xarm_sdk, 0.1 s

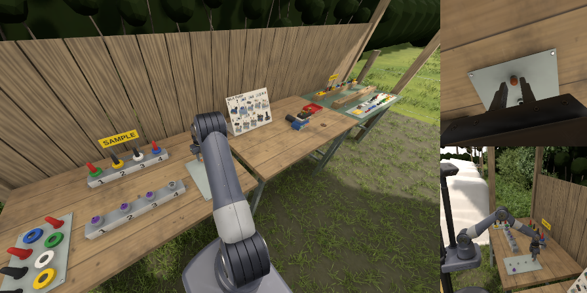R 619 -146 897, 0 0 -100, 1 -100 0, 28. Base. Camera 12 107 1579, 62 -41 -67, -55 -84 0
arm.set_servo_cartesian([619.4, -146.2, 896.9, 180.0, 0.1, 0.4])
arm.set_gripper_position(220)
base.move(0.0, 0.0, 0.0)

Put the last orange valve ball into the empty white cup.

arm.set_servo_cartesian([619.0, -146.5, 885.7, 180.0, -0.1, 0.4])
base.move(-0.1, -0.1, 0.0)
